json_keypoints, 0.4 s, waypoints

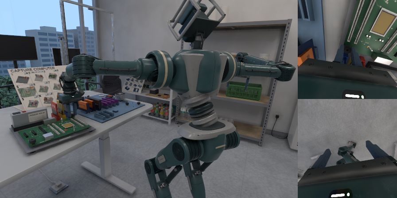R 140 -498 167, 1 1 -100, -91 -42 -1, 110. L 329 596 47, 0 0 -100, -44 90 0, 22. Base. Camera -676 610 413, 86 -42 -28, -44 -90 3
{"right": {"points": [138.9, -498.9, 287.3, 199.4, -470.7, 168.3, 81.5, -525.3, 166.4]}, "left": {"points": [329.6, 596.0, 167.4, 320.2, 614.7, 47.4, 338.7, 576.8, 47.4]}, "base": [0.0, 0.0, 0.000]}

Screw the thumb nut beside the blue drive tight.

{"left": {"points": [329.3, 596.0, 167.5, 303.9, 608.8, 47.4, 354.8, 582.7, 47.5]}}
